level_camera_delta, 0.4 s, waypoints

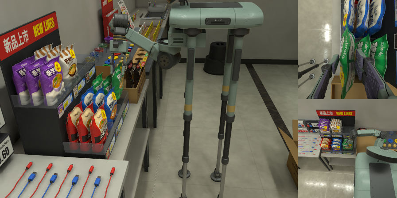R -170 517 1329, -9 94 -33, -99 -5 13, 39. Base. Camera 1568, -1 46 89, 100 3 0

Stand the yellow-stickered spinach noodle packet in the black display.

R500515500500500500497
